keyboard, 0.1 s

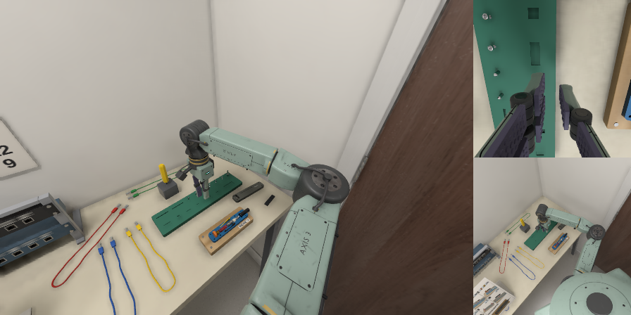R -123 480 465, 0 100 -1, 69 0 -73, 15. Base. Camera 566, 0 57 82, 100 0 0

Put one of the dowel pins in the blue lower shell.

> a15 f5 w14
